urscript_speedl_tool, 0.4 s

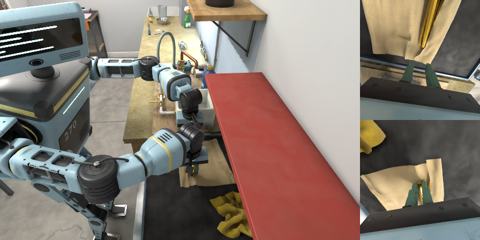R 59 716 484, 10 100 0, -99 10 -9, 11. L 44 689 662, -1 100 0, -100 -1 -8, 28. Base. Camera 746, 0 67 74, 100 0 0

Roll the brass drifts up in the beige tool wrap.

speedl(in_tool([-0.001, 0.002, 0.005, 0.00, 0.00, 0.00]), a=5) # right
rq_move(255) # right
speedl(in_tool([0.000, 0.000, 0.000, 0.00, 0.00, 0.00]), a=5) # left
rq_move(190) # left
set_base([0.000, 0.000, 0.000])
